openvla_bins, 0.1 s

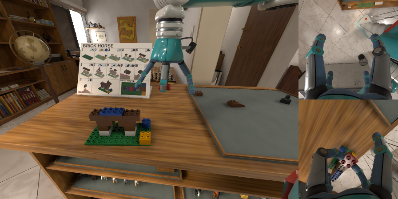R 44 -31 308, -1 88 47, -22 45 -86, 27, tips 0 -20 110, 75 0 122, 0 20 110, -82 0 120. L -398 -148 -182, 0 89 46, 82 -27 51, 126, tips 0 73 123, 73 0 123, 0 -73 123, -73 0 123. Base. Head -35 28. Camera 1092, 0 -89 -46

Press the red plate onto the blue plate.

110 129 122 128 122 125 23 128 128 128 128 128 128 128 128 128 128 128 128 128 128 128 128 128 128 255 128 128 128 128 128 128 128 128 128 128 128 128 128 128 128 128 128
